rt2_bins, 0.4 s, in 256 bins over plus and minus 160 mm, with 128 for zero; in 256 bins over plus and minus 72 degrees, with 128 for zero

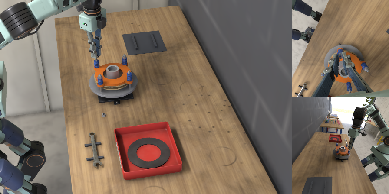R 470 57 159, 0 1 -100, 69 72 1, 13. Base. Camera 363 -1563 1231, 14 76 -63, 98 -19 -1

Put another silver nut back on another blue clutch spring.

0 128 128 122 128 128 128 240 128 128 128
